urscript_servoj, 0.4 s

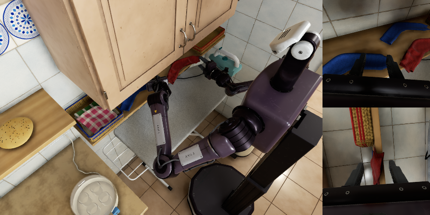R joints 2 41 -47 109 60 -26 114, 555 -274 1136, 96 -27 -11, -10 3 -99, 55. L joints 35 43 -36 110 -40 -35 -109, 618 94 1229, 75 -43 -50, -50 -87 0, 44. Torso joints 943. Base. Camera -3 674 2140, 41 -42 -81, -73 -68 -2
servoj([0.0313, 0.7163, -0.8223, 1.8972, 1.0544, -0.4606, 1.9832]) # right
rq_move(127) # right
servoj([0.6152, 0.7516, -0.6288, 1.9240, -0.6956, -0.6086, -1.9005]) # left
rq_move(152) # left
set_torso([0.943])
set_base([0.000, 0.000, 0.0000])

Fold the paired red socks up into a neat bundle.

servoj([0.0622, 0.7057, -0.8028, 1.8478, 1.0022, -0.4657, 2.0190]) # right
set_base([0.000, 0.000, -0.0003])
